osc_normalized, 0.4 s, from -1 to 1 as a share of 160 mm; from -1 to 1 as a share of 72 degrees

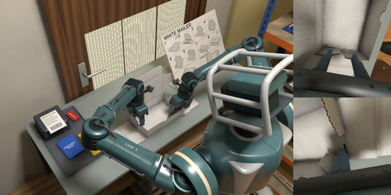R 414 -103 15, 7 23 -97, -1 -97 -23, 0. L 460 89 73, -2 -7 -100, -99 11 1, 51. Base. Camera -204 578 1059, 54 -44 -72, -62 -78 1

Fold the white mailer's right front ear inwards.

[0.010, 0.069, 0.130, 0.001, 0.003, 0.006, 0.99, 0.004, 0.007, -0.001, 0.001, 0.010, 0.001, 0.04, 0.000, 0.000, 0.000]
